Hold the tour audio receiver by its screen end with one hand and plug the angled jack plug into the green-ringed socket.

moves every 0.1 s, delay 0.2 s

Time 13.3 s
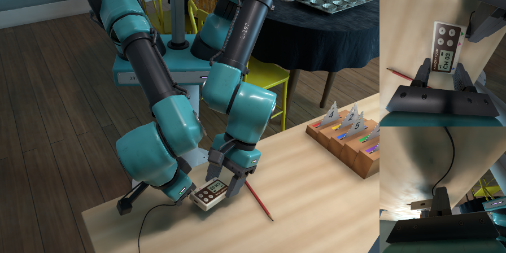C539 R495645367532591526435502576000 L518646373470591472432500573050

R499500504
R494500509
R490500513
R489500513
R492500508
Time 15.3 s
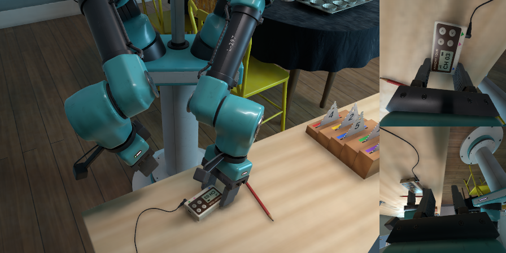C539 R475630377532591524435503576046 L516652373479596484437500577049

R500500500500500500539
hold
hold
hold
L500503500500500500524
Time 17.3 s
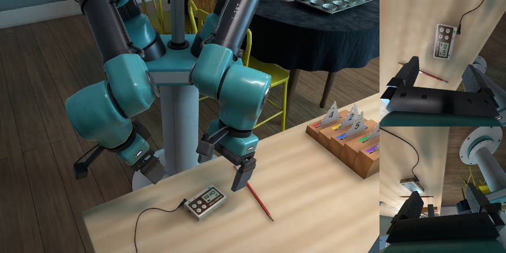C539 R475630377532592524435502576094 L517636374480597484436500577094

hold
hold
hold
hold
hold
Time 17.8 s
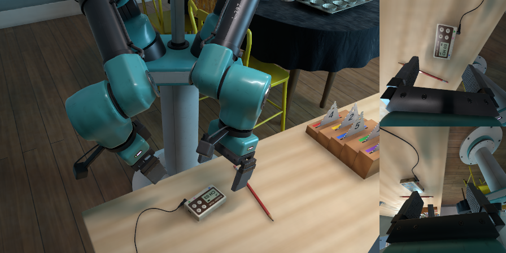C539 R475630377532592524435502576094 L517636374480597484436500577094

done
